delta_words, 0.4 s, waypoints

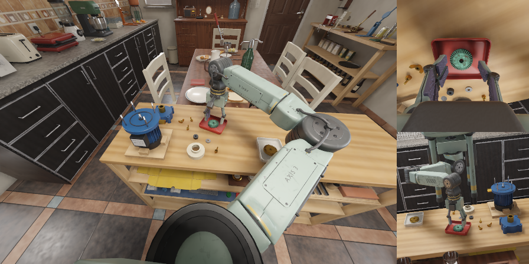R 82 441 508, 0 100 0, 88 0 -48, 66. Base. Head 5 47. Camera 489, 0 73 68, 100 0 0

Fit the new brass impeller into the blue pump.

R right 69 up 18 near 50 cw 20 B500500500
